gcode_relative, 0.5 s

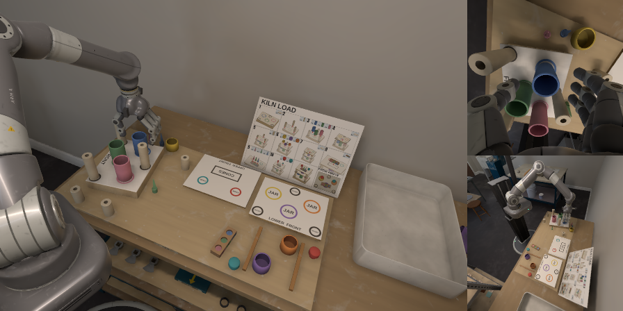R 532 370 973, 1 -2 -100, 56 -83 2, 102, tips 0 -63 176, 30 62 178, 0 62 178, -30 62 178. Base. Camera 56 -460 1711, 59 44 -67, 66 -75 8

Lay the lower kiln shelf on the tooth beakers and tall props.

G91 G1 X26.7 Y-70.4 Z68.1 A0.3 B0.0 C8.7 S152.3
M100 (thumb) 0.0 -39.7 -15.7
M100 (index) 0.0 42.2 -15.5
M100 (middle) 0.0 42.5 -15.9
M100 (ring) 0.0 42.7 -15.5
